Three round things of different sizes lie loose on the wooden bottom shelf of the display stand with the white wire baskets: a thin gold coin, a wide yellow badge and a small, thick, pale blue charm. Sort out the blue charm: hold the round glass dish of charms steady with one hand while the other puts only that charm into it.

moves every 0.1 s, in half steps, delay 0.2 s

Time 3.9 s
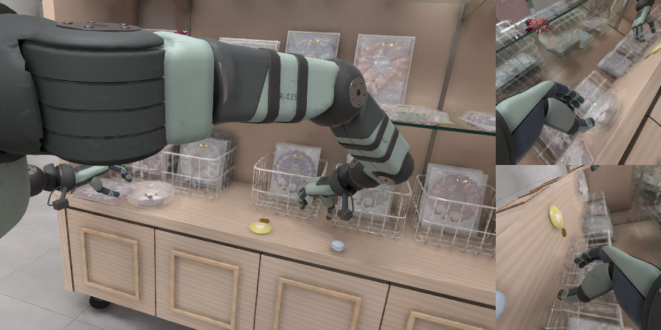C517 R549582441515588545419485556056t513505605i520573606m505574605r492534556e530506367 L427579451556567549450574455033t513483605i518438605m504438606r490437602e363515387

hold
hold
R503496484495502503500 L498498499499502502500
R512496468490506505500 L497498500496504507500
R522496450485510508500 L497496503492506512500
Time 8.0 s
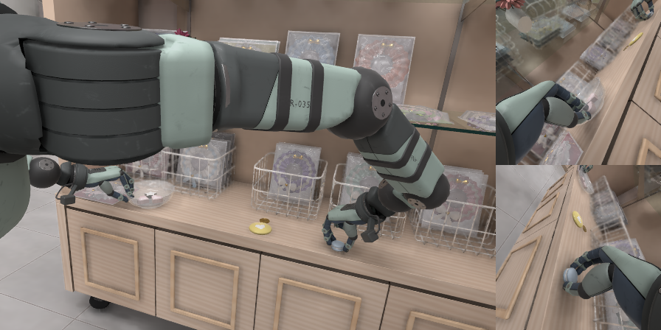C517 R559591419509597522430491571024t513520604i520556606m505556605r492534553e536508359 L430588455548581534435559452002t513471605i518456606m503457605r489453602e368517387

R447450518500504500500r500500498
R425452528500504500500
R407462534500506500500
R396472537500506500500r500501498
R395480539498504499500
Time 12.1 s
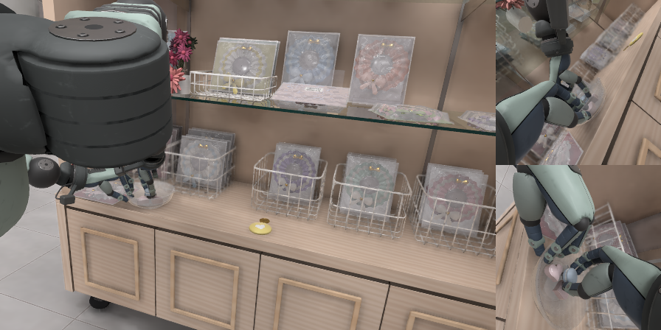C517 R441586466513597519450490586026t513518605i520557606m505556606r492535549e459488391 L429588455548581534435559452002t513470605i518456606m503456605r490452602e368517387

Rt500497500i500503500m500503500
Rt500494500i500508500m500508500r500500502
R501488498i500508500m500508500r500499504
R501476496t500497500r500499505
R507458485t500500499r500500504
R514446472t500501500r500500503
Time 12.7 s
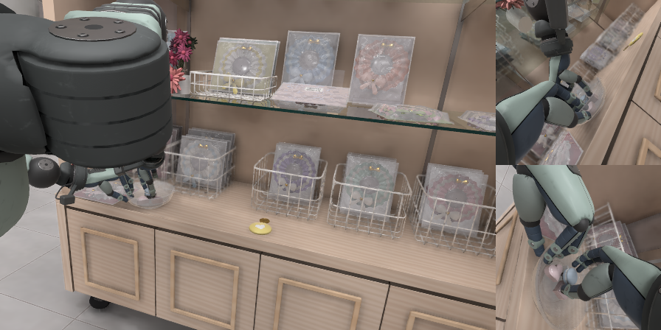C517 R441585466513597519450490586038t513513605i520564606m505563606r492534550e459488391 L429588455548581534435559452002t513470605i518456606m503456606r490452602e368517387

R528442453
R537452436
R539464433
R534476439
R525488456
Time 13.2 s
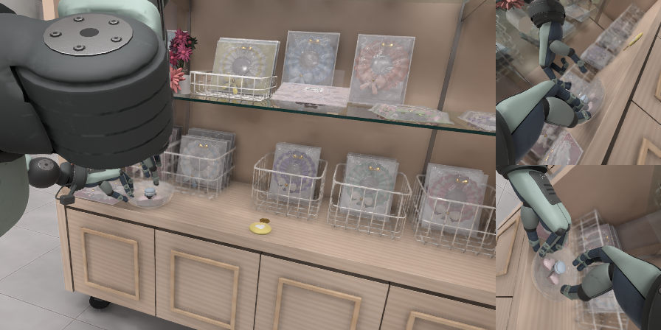C517 R446573457513597519450490586040t513513605i520566606m505565606r492534555e461472385 L429588455548581534435559452002t513470605i518456606m503456606r490452602e368517387

R515494471
R507496485
hold
hold
R500500500
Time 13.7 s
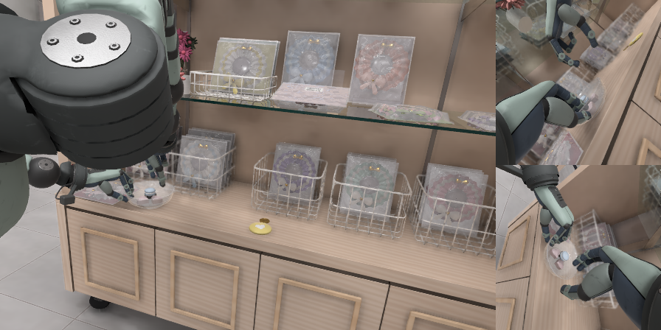C517 R452569446513597519450490586040t513513605i520566606m505565606r492534555e464465381 L429588455548581534435559452002t513470605i518456606m503456606r490452602e368517387

hold
hold
hold
R500500500
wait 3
R500498497 Lt500497499
Lt500501500i500499500
R500498497 Lm500499500r500499500
hold
Lt500501500i500498501m500498500r500498500
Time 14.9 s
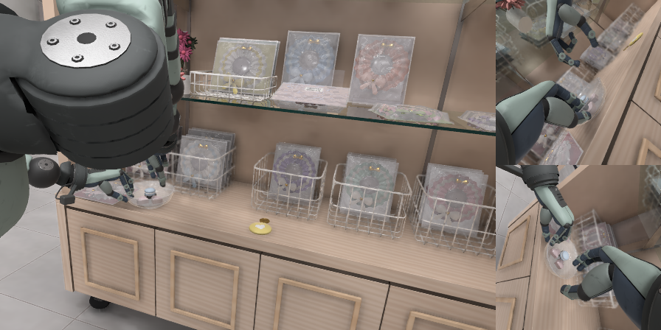C517 R452570446513597519450490586040t513513605i520566606m505565606r492534555e464465381 L430587455548581534435559452003t513472605i518456606m503456606r490452602e368517387

L498498499i500497501m500498500r500498500
L494488495t500505500i500492501m500494500r500495500
R501498498 L486470488t500507500i500489499m500491500r500492500
L467450474t500509500i500487500m500489500r500491500
L448438463t500509499i500489498m500489499r500490500
L440444456t500505500m500493500r499494500
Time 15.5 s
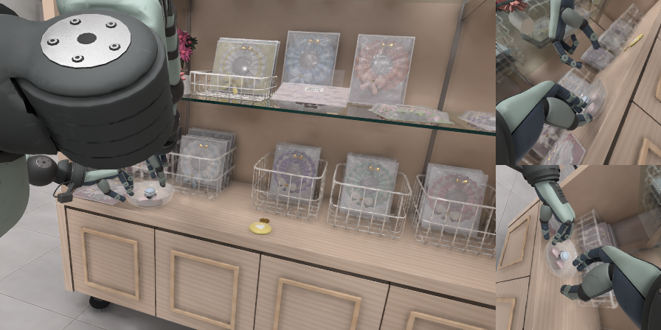C517 R452570446513597519450490586040t513513605i520566606m505565606r492534555e464465381 L428585454548581534435559452014t513476605i518450607m503450606r490447602e367513387

L444458457t500502500r499498500
L458474469t500499500
L475486481r500501500
L488494490
hold
